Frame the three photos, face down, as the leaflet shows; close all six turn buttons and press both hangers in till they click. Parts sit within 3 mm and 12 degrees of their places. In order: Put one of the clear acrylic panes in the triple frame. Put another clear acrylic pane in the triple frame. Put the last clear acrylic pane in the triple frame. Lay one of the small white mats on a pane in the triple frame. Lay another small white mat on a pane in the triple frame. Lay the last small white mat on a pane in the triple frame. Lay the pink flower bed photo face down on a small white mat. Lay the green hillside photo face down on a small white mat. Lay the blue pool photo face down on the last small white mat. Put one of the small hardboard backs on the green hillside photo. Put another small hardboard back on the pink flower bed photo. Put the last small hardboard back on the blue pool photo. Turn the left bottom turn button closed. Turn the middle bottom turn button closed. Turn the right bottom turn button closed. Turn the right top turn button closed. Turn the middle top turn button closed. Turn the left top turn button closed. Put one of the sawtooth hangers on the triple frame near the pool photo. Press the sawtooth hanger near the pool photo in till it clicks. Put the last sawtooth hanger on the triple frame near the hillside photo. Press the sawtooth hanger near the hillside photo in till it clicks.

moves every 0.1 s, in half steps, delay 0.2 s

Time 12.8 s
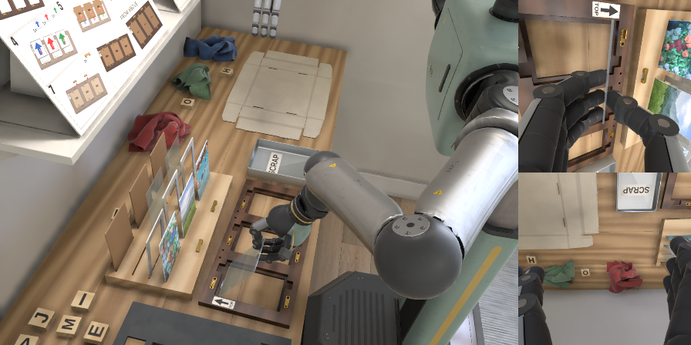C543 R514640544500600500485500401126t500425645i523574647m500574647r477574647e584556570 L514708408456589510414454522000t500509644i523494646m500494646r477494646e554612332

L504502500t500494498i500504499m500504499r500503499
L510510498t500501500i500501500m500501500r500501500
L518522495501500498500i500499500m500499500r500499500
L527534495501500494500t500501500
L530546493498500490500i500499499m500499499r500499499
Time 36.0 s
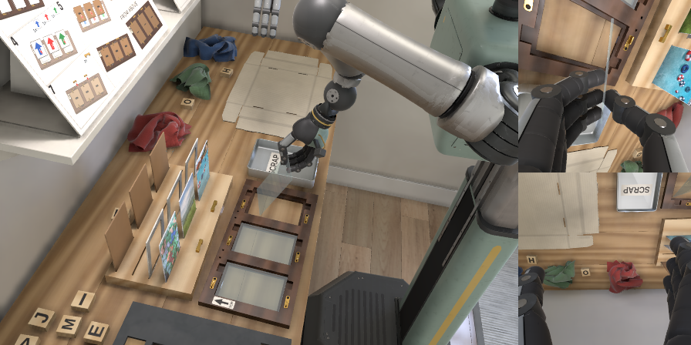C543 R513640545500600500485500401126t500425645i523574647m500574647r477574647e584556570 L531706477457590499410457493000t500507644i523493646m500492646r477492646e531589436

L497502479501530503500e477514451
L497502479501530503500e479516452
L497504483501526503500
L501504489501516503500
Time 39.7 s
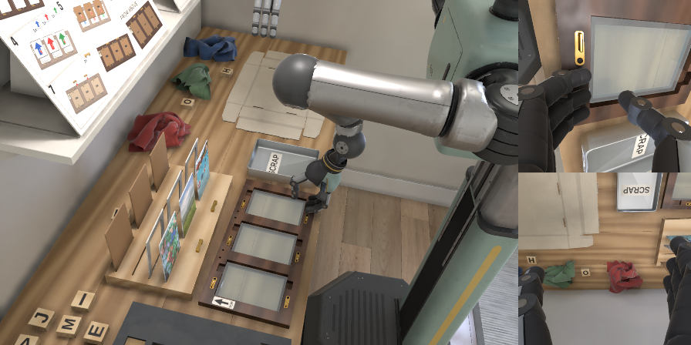C543 R513640545500600500485500401126t500425645i523574647m500574647r477574647e584556571 L545731469467594508409466523028t500524645i523478646m500478646r477477646e525615428

L469426505500500496500
L442422509498498495500t500495500i500505500m500504500r500504500
L417426515498498495500m500504500e496432445
L400430518499498493500r500504500e500442446
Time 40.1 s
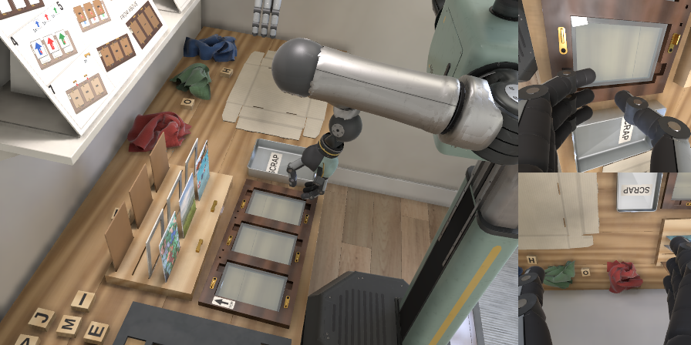C543 R514640545500600500485500401126t500425645i523574647m500574647r477574647e584556571 L537715470470595507408469522020t500519645i523483646m500482646r477481646e524601420

L394432521499498493500t500499500i500501500m500499500r500499500e502452454
L392434521499498493500t500496499i500502500m500501500r500501500e505462471
L392436521499498493500t500499500i500500501
L391446522499498493500t500499500i500501500m500501500r500500501
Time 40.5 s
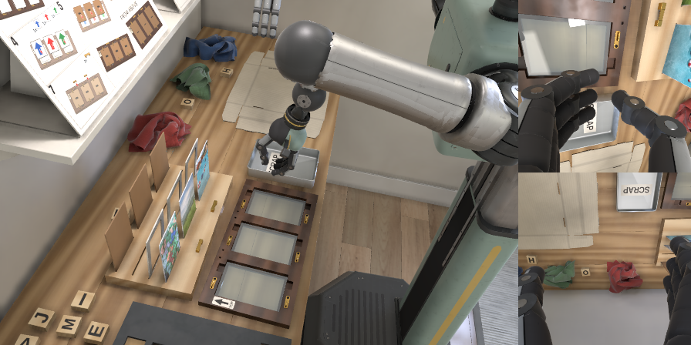C543 R513640545500600500485500401126t500425645i523574647m500574647r477574647e584557571 L518702474474596506406473522015t500517645i523485646m500484646r477483646e524591412

L385458521498496495500t500494498i500503499m500503500r500503500
L382476522498496495500t500501501i500500499m500501501r500502501
L382492522498498495500i500499500r500502500
L392506521498498495500t500503501
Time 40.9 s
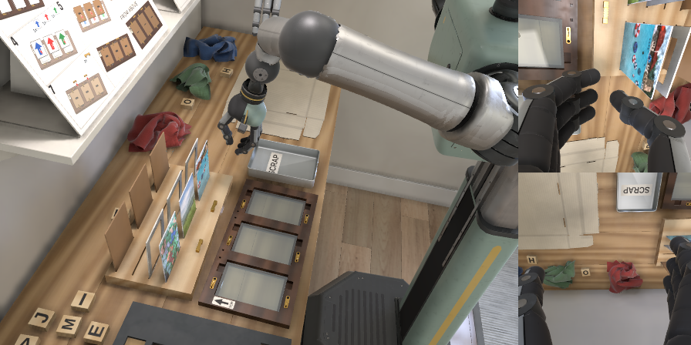C543 R513640545500600500485500401126t500425645i523574647m500574647r477574647e584557571 L490691480480598504404480520009t500513644i523487646m500486646r477485646e525588414

L412514517
L442516509
L467514504502500501500
L487506500
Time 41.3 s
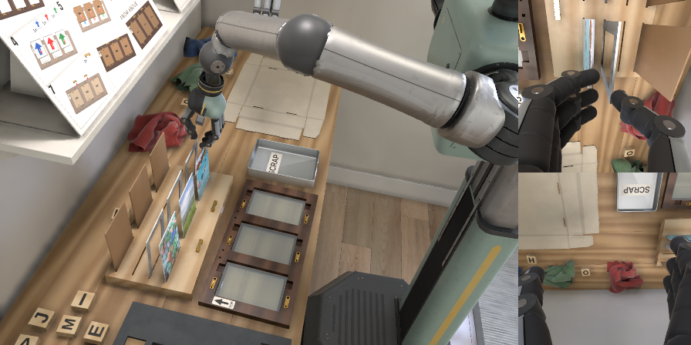C543 R513640545500600500485500401126t500425645i523574647m500574647r477574647e584557571 L471694484483599503403483519012t500516645i523486647m500486647r477485647e526596426

hold
hold
hold
L506508496
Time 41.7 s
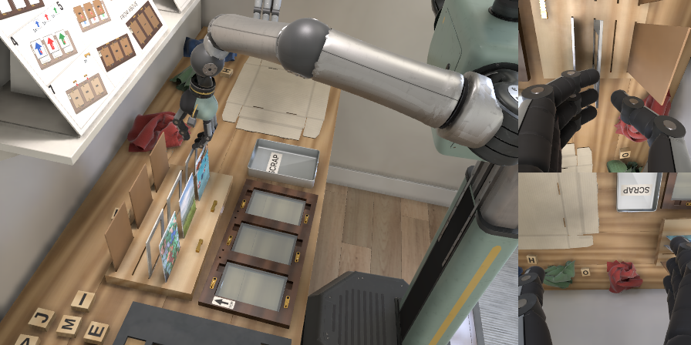C543 R513640545500600500485500401126t500425645i523574647m500574647r477574647e584557571 L469695485483599504403483519013t500516645i523486647m500486647r477485647e526597427

L511516496
L509524495
L504526497e501514507
L502520496
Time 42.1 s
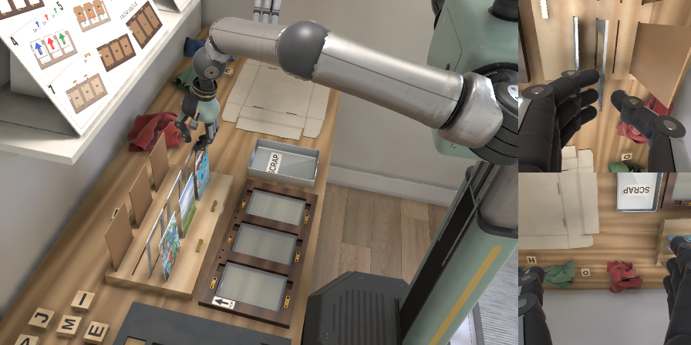C543 R513640545500600500485500401126t500425645i523574647m500574647r477574647e584557571 L470698484483598503403483519013t500516645i523486647m500486647r477485647e526599427

L501510498
hold
L504500497
hold
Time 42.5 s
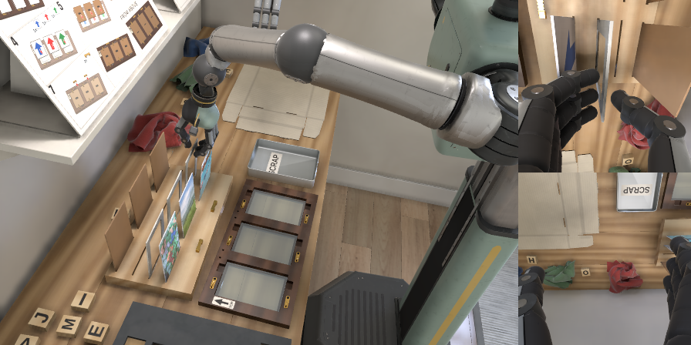C543 R513640545500600500485500401126t500425645i523574647m500574647r477574647e584557571 L469702485483599503403483519012t500516645i523486646m500486647r477486646e526600428

hold
Lt500498500i500501500m500503499r500501500
Lt500495500i500505500m500506499r500504500
Lm500506500r500504500
Lt500495500i500505500m500505500r500504500
Lt500495500i500505500m500505500r500504500
Lt500495500i500505500m500505500r500504500
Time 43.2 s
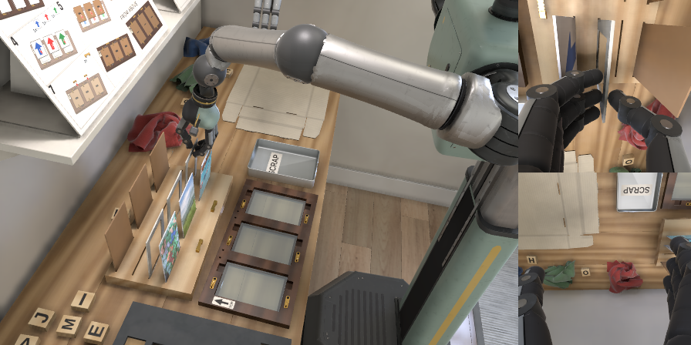C543 R513640545500600500485500401126t500425645i523574647m500574647r477574647e584557571 L470702484483599503403483519003t500512645i523490647m500491647r477490646e526600428

Lt500500499i500505500m500501500r500504500
Lt500497499i500501499m500502499r500501500
Lt500491496i500504498m500505498r500503499
Lt500485493i500505497m500507497r500504498
Lt500484492i500507497m500508496r500506497
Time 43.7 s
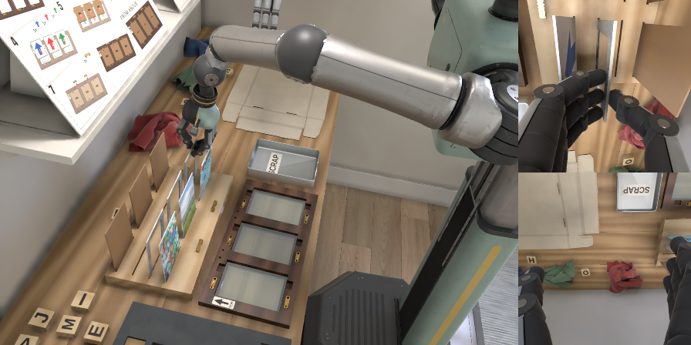C543 R513640545500600500485500401126t500425645i523574647m500574647r477574647e584557571 L469702484483599503403483519000t500510645i523493647m500493647r477493647e526600428

L504492497i500508496m500509496
L504482495501500503500t500485493i500508497r500507497
L512466495502500505500r500506497
L523452494501500507500
L529434490502500510500
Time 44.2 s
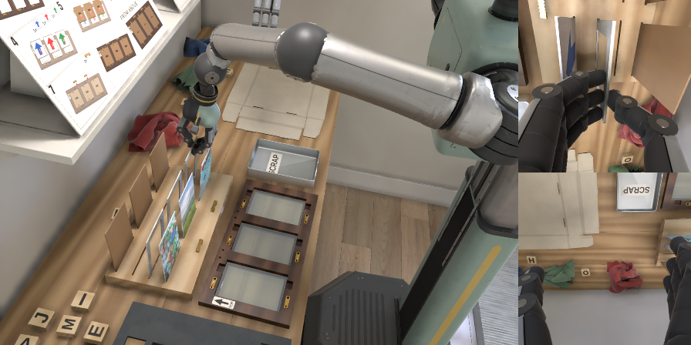C543 R513640545500600500485500401126t500425645i523574647m500574647r477574647e584557571 L470698484481598504404481519000t500509645i523493647m500493647r477493646e525597426

L533416492503500513500
L529398492504500515500
L524390492503500513500
L533398492502496510500
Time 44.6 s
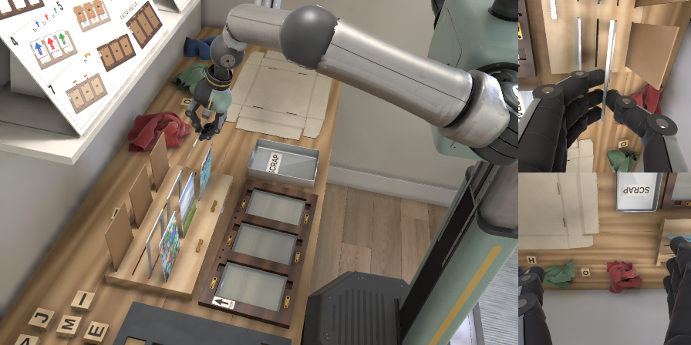C543 R513640545500600500485500401126t500425645i523574647m500574647r477574647e584557571 L476681483472596506406472519000t500508644i523493647m500493647r477493646e526584416

L553416492500492509500e523442480
L583450490499488506500e520454486
L606480488501484503500e513470491
L613510487500484500500
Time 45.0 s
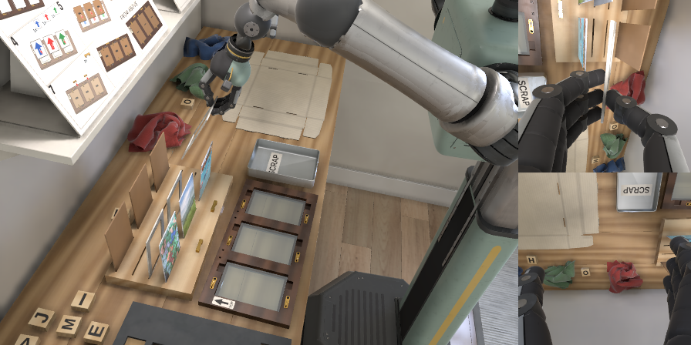C543 R513640545500600500485500401126t500425645i523574647m500574647r477574647e584557571 L487664482465594505407465513000t500508644i523493647m500493647r477493646e531571411

L607534486500484500500e506492519
L593560488498486499500e507500537
L580576492498488499500e497518543
L575584492501488498500e488540543
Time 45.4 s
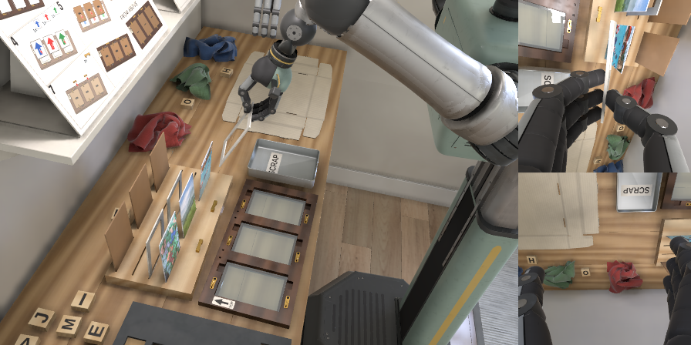C543 R514640545500600500485500401126t500425645i523574647m500574647r477574647e584557571 L510670479464593501407464503000t500508644i523493647m500493647r477493646e533569414

L571586490501490498500e487548545
L567582491500490500500
L563574493500490500500
L549554495500494500500
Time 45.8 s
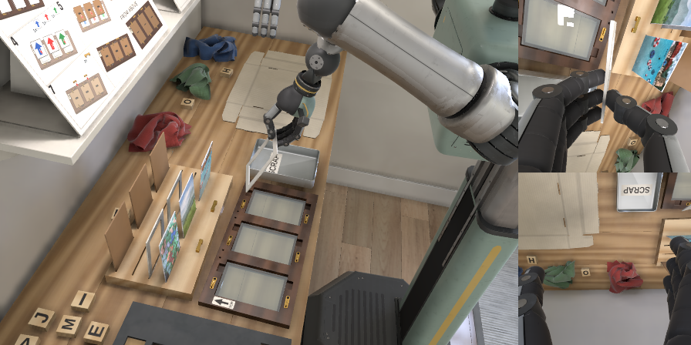C543 R513640545500600500485500401126t500425645i523574647m500574647r477574647e584556571 L525689478465594498407465495000t500508644i523493647m500493647r477493646e531578424

L533536496500496500500
L516516495
hold
hold
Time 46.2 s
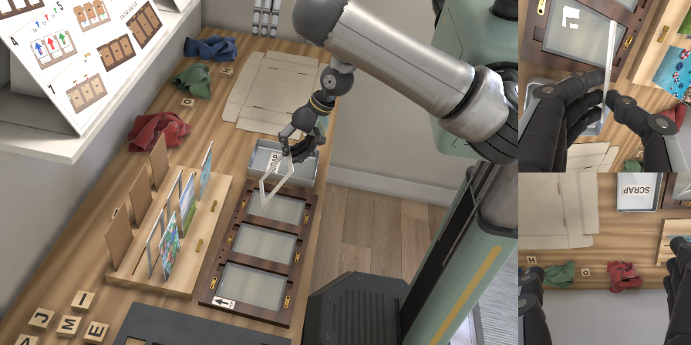C543 R514640545500600500485500401126t500425645i523574647m500574647r477574647e584556571 L532698477465594496407465491000t500508644i523493647m500493647r477493646e530584431

L501498498t500487494i500509496r500507497
L500500500
L500508500
L500518500500498504500
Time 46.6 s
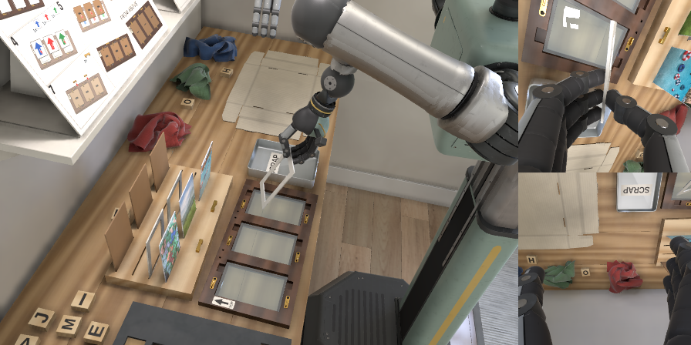C543 R513640545500600500485500401126t500425645i523574647m500574647r477574647e584556571 L532698477465594497407465492000t500508644i523493647m500493647r477493646e530584430

L500526500
L500528500500498504500
L500524496500504504500
L500516491499512502500
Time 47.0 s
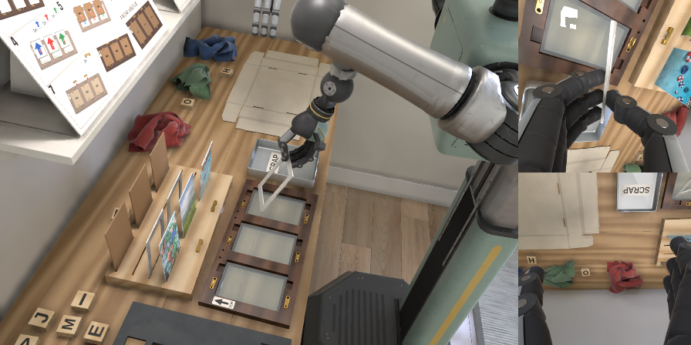C543 R513640545500600500485500401126t500425645i523574647m500574647r477574647e584556571 L532703478463593496408463490000t500508644i523493647m500493647r477493646e530589434

L499508484499522502500
L497504479501530503500e492490471
L497502479503534504500
L499502479501532503500
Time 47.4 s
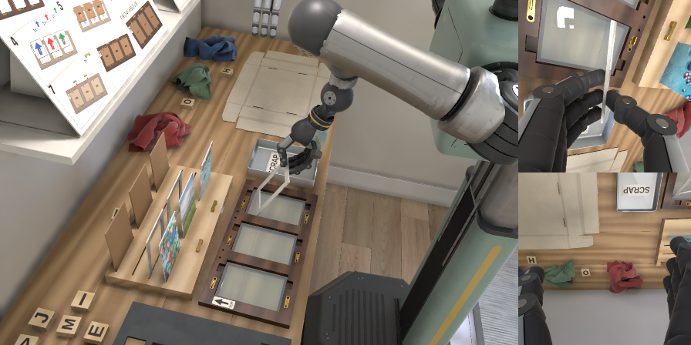C543 R513640545500600500485500401126t500425645i523574647m500574647r477574647e584557571 L531706475461592501408461505000t500508644i523493647m500493647r477493646e529589431

L499504484501522503500
L500504491501512503500
hold
hold
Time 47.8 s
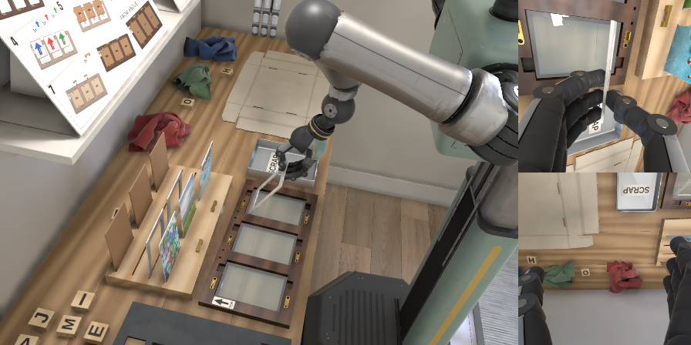C543 R513640545500600500485500401126t500425645i523574647m500574647r477574647e584557571 L530707472460591509411459520000t500508644i523493647m500493647r477493646e528588426

hold
hold
L504504495500502500500t500490496i500507497m500507497r500506498
L509512495501502498500t500497499i500502499m500503499r500502499
L516524495502502496500t500501500i500499500m500499500r500499500
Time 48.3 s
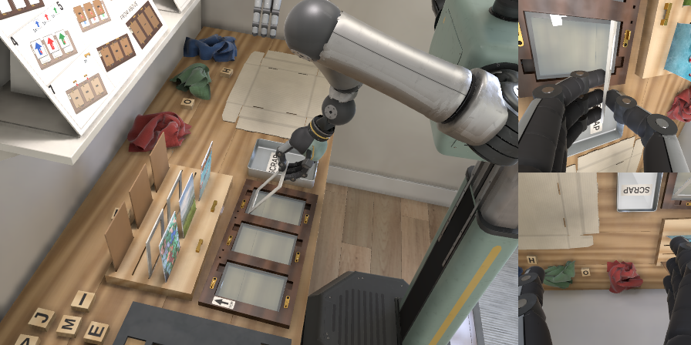C543 R513640545500600500485500401126t500425645i523574647m500574647r477574647e584557571 L530707472459591509411458520000t500508644i523493647m500493647r477493646e528589426

L521538494500502496500
L528552494498502495500t500501500i500499500m500499500r500499500
L530556493498500495500t500501500e491558505
L529560492499500493500t500503500i500498500m500497500r500497500e487576491
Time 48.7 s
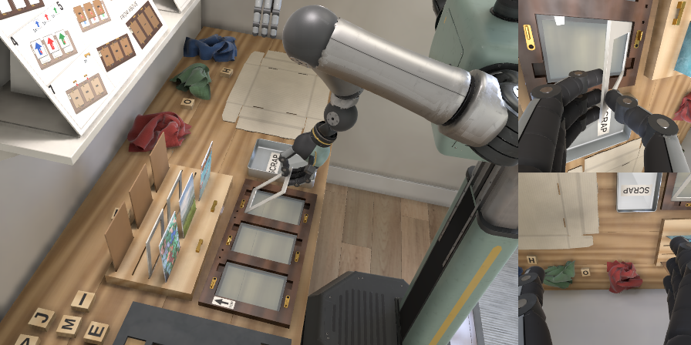C543 R514640545500600500485500401126t500425645i523574647m500574647r477574647e584557571 L534713472462592510411461522001t500510645i523491647m500491647r477491647e527595428

L524560492499500493500t500508500i500493499m500493499r500494500
L522552491t500510500i500490499m500490499r500490500
L521538493t500511500i500489500m500489500r500489500e499548497
L524520496i500492500m500492500r500492500e495544491
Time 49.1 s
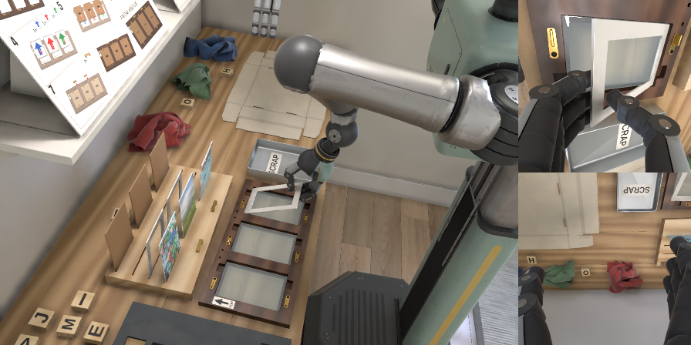C543 R513640545500600500485500401126t500425645i523574647m500574647r477574647e584557570 L540727470467594508409466522008t500514645i523488647m500488647r477487647e525609427

L525508494501500498500e496528489
L521500493e500512496
L514498494e502504501
Lt500501500e499506497
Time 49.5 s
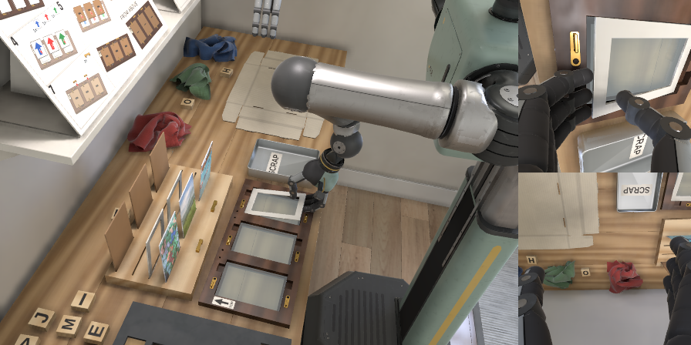C543 R514640545500600500485500401126t500425645i523574647m500574647r477574647e584557571 L544731469467594509409466522026t500522645i523479647m500479647r477479647e525615426

hold
hold
L500480496t500498500i500502500m500502500r500502500
L497460492t500495500i500505500m500505500r500505500
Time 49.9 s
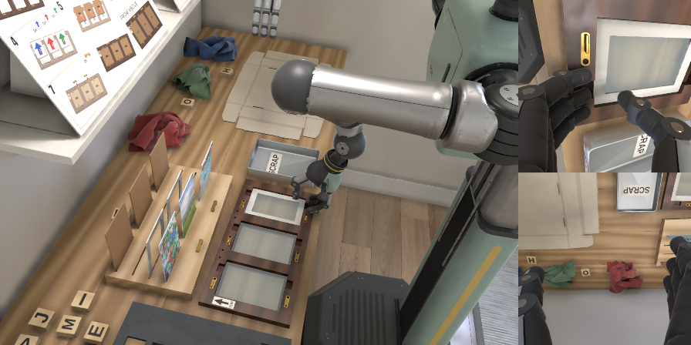C543 R513640545500600500485500401126t500425645i523574647m500574647r477574647e584557571 L545731469468594509409466522028t500523645i523478647m500478647r477478647e525616426

L482438487499500497500
L460422482497498496500t500495500i500505500m500505500r500505500
L431420477498498495500t500499500i500501500m500501500r500501500
L404426473499498493500t500494498i500503499m500503499r500503499e494426399
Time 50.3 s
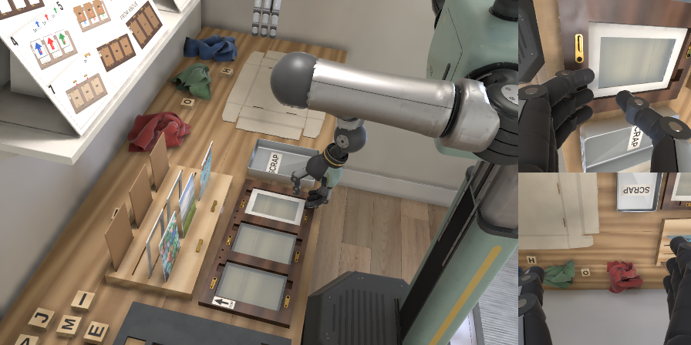C543 R514640545500600500485500401126t500425645i523574647m500574647r477574647e584557571 L542721467469595508408468522020t500520645i523482647m500482647r477482647e523605420

L390432470499498493500t500498500i500502500m500502500r500502500
L387434471499498493500t500495498i500503499m500503499r500503499
L387434471499498493500t500501501i500500501m500500501r500500501
L384436472498498495500t500498500i500501500m500501500r500501500
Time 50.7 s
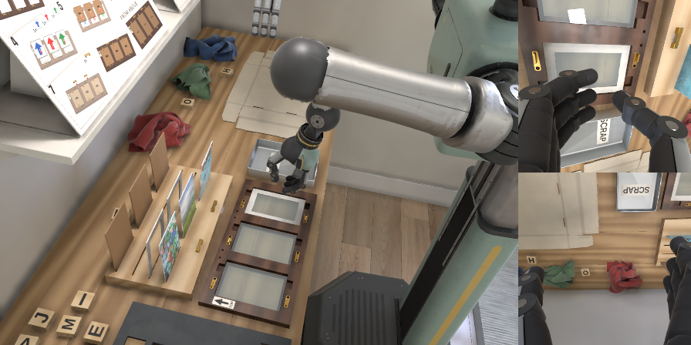C543 R513640545500600500485500401126t500425645i523574647m500574647r477574647e584556571 L521705462473596506406472521014t500516644i523485646m500485646r477485646e523591398

L384446474498498495500t500494498i500503499m500503499r500503499e511474468
L381458475498498495500t500501501i500501500m500501500r500501500e506484487
L375476474498498495500t500502501e499500506
L375492477498498495500e492514530
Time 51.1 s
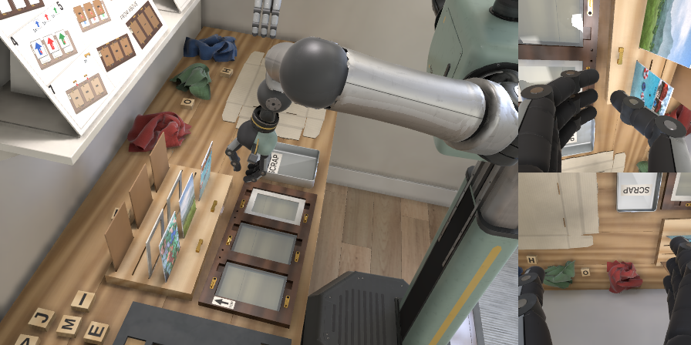C543 R514640545500600500485500401126t500425645i523574647m500574647r477574647e584557571 L496693456478597505405477520009t500513644i523486646m500486646r477486646e525585389

L384508483498498495500
L404514491499498497500
L435518497
L464514500
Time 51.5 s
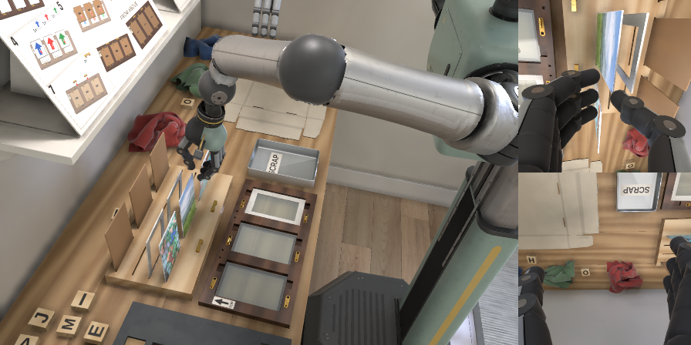C543 R513640545500600500485500401126t500425645i523574647m500574647r477574647e584557571 L470692452483598504403483519012t500516645i523486646m500486647r477486647e523590397

L489508499
hold
L501498498500500500500
hold
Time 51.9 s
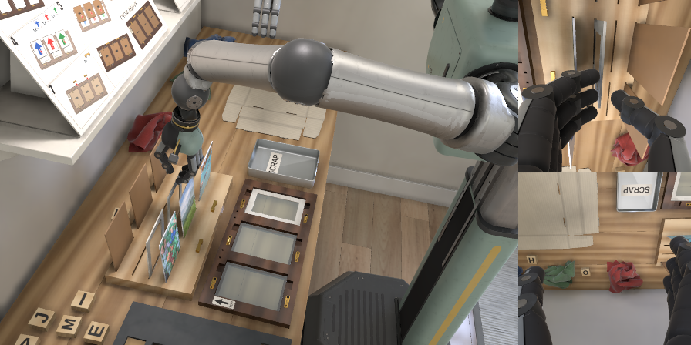C543 R513640545500600500485500401126t500425645i523574647m500574647r477574647e584556571 L462695452483598504403482519013t500516645i523486646m500486647r477486647e523593400

L503500499
hold
hold
hold
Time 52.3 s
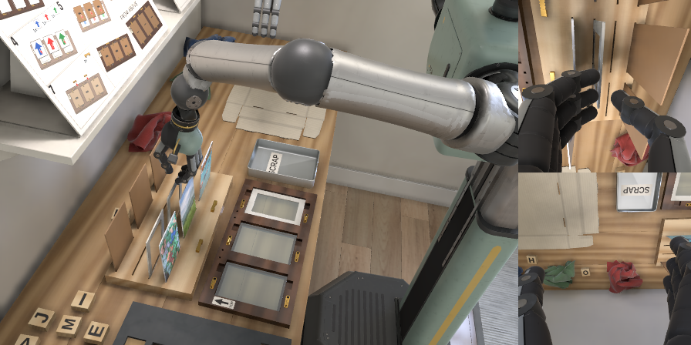C543 R513640545500600500485500401126t500425645i523574647m500574647r477574647e584557571 L462695452483599503403483519013t500516645i523486646m500486647r477486647e523593400

hold
L503498499
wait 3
L505508498
L505518498
L505526498
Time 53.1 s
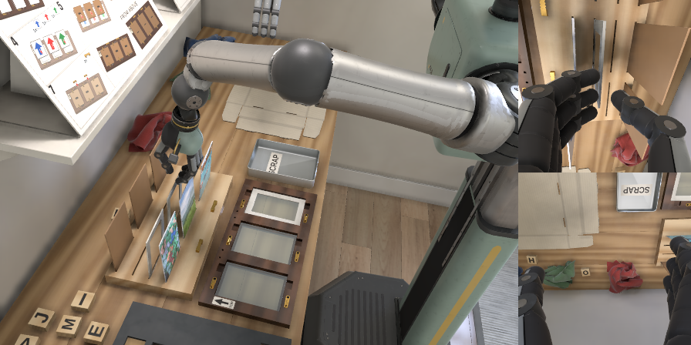C543 R513640545500600500485500401126t500425645i523574647m500574647r477574647e584557571 L462695452483598503403483519013t500516645i523486646m500486647r477486647e523593400

L503526499503500499500
L501520498e496528500
L501512498e496528500
hold
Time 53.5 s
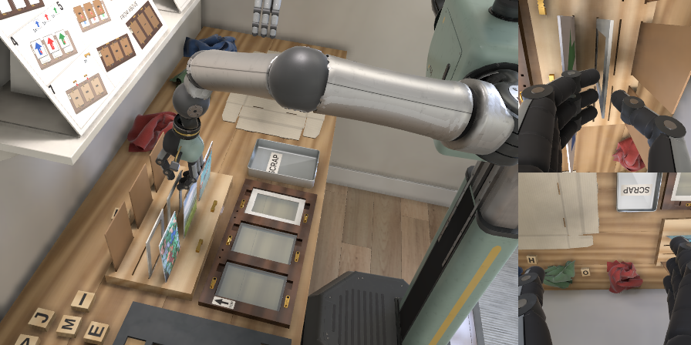C543 R513640545500600500485500401126t500425645i523574647m500574647r477574647e584557571 L463701452484599504403483519013t500516645i523486646m500486647r477486647e522597400

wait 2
Lt500498500i500501500m500502500r500502500
Lt500495500i500505500m500505500r500505500
hold
Lt500495500i500505500m500505500r500505500
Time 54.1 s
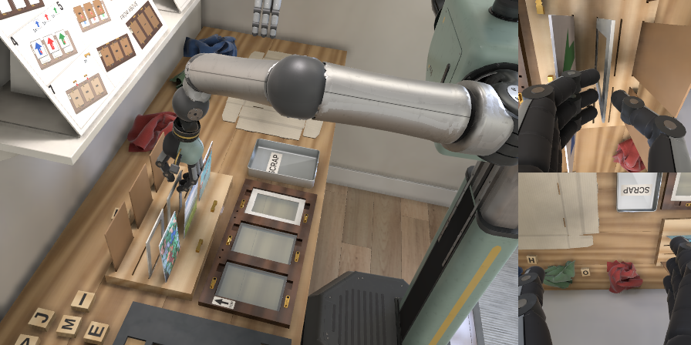C543 R513640545500600500485500401126t500425645i523574647m500574647r477574647e584557571 L463702452483599504403483519011t500516645i523486646m500486647r477486647e521599399

Lt500495500i500505500m500505500r500505500
Lt500495500i500505500m500505500r500505500
Lt500499500i500501500m500501500r500501500
L504492497t500494497i500502498m500502498r500502498
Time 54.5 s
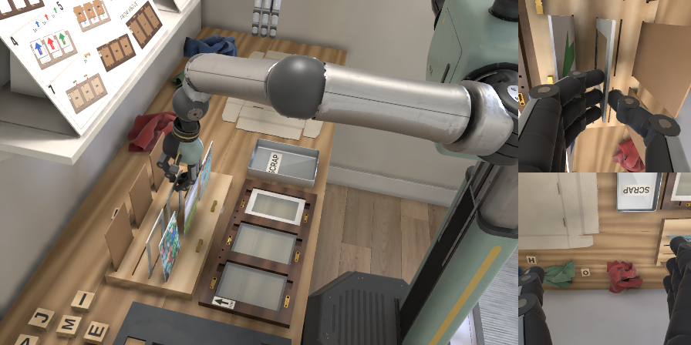C543 R513640545500600500485500401126t500425645i523574647m500574647r477574647e584557571 L462702452483599504403483519001t500511645i523492647m500492647r477492647e521599399

L504484497499500502500t500489494i500504497m500505497r500505497
L513466495500500504500t500485492i500507496m500507496r500507496
L523450494503500508500i500507497r500507497
L530430493503500513500m500507497r500507497
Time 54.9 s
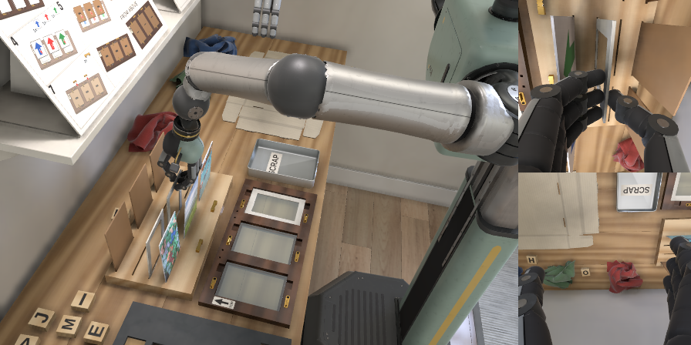C543 R513640545500600500485500401126t500425645i523574647m500574647r477574647e584557571 L463700452483598504403482519000t500509645i523492646m500492646r477492646e522596397

L534414490502500514500
L529396492502500514500t500488494i500507497m500508497
L524388492503500513500
L536400491502504510500e530440461
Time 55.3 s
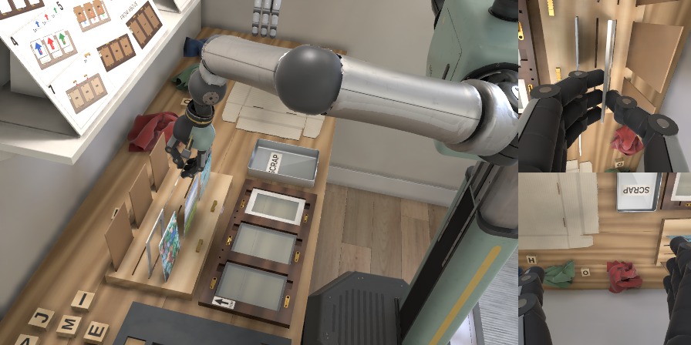C543 R513640545500600500485500401126t500425645i523574647m500574647r477574647e584557571 L469684451474596506406473519000t500508644i523492646m500492646r477493646e526585387

L555420483503508508500
L583452472502516505500
L607482463499522502500
L612512462500522500500e527500435
